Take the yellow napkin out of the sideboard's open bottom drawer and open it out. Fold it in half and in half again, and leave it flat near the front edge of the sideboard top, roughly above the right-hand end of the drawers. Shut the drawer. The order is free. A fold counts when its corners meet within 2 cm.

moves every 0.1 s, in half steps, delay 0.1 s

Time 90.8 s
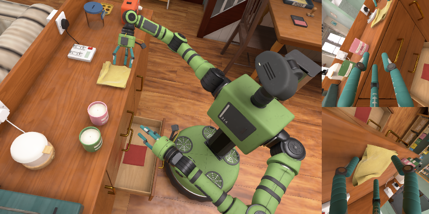C557 R475689433490577437580468449081e545673466 L506689339432521570571541557034e600676257

hold
R499506494514500499500
R499512490528500497500
R499516486540500494500
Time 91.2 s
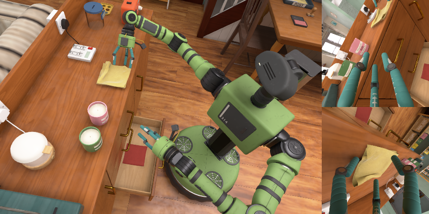C557 R475690432491581442580471447081e544672466 L506689340432521570571541557034e600676257

R498516484542500494500
R498512482530500495500
R498506482514500499500
R499496488490500501500
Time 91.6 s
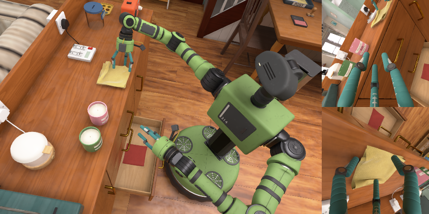C557 R475692429493591458579479442081e541670464 L506689339432521570571541557034e600676257

R500488498470500505500
R501484506456500507500
R501482510452500507500
R503482512450500505500
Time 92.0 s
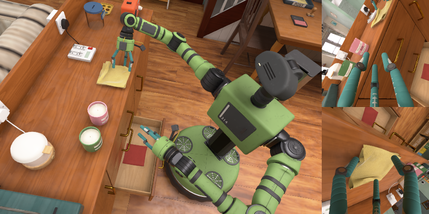C557 R475689429491581442579471447081e544672466 L506689339432521570571541557034e601676257

R503482512450500505500
R501484514450500507500
R501486514450500507500
R501486514450500507500
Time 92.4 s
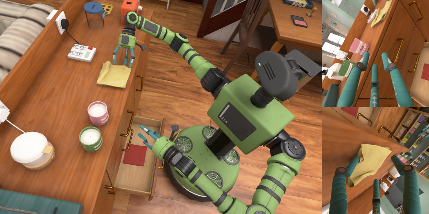C557 R476687431488561421581460457081e548675468 L506689339432521570571541557034e601676257

R502488516450500507500
R502488516450500507500
R502490516452500507500
R501494512466500504500
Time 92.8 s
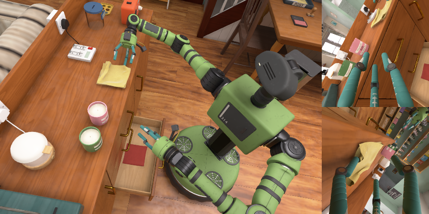C557 R476685434486533407583453471081e550678469 L506689339432521570571541557034e600676257

hold
R500498502494500501500
hold
hold
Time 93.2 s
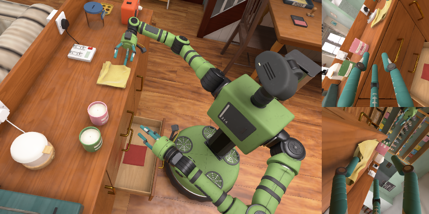C557 R476684435485528405584452473081e551679469 L506689339432521570571541557034e600676257

hold
R499500494498500500500e500508500
R501498490496500500500e500514500
R500496486494500501500e502510502
R499496486494500501500e502506500 Le500498498
R499496488494500501500
